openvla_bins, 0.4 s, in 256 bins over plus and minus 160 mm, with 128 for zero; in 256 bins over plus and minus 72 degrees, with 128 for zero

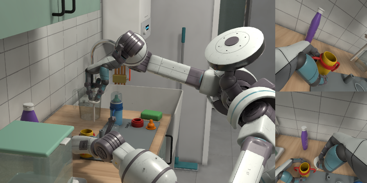R -173 14 1568, -14 99 -7, -93 -11 36, 1, tips 22 41 153, 24 70 155, 9 55 83. L -201 217 1548, 3 25 97, 100 2 -4, 52, tips 22 -21 153, 30 -93 154, 6 -94 154. Base. Camera 712, 2 -96 -29

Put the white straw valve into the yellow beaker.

113 140 85 128 128 127 0 128 132 127 128 126 127 128 128 125 128 128 128 128 128 128 80 128 128 128 128 128 128 128 128 128 128 128 128
